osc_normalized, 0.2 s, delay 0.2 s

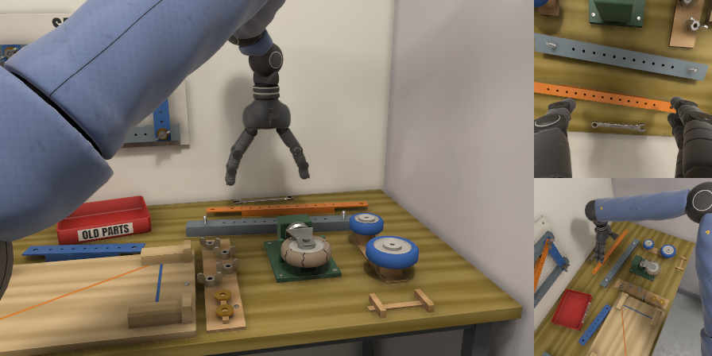R 702 -725 110, 0 1 -100, 14 99 1, 152, tips 0 -90 177, 15 89 178, -15 89 178. Base. Camera -316 -415 434, 91 -28 -30, -30 -96 -2

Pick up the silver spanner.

[0.077, -0.018, -0.039, 0.020, -0.041, -0.001, -0.61, 0.000, 0.035, -0.004, 0.000, -0.062, -0.004, 0.000, -0.062, -0.004, 0.000, 0.000, 0.000]
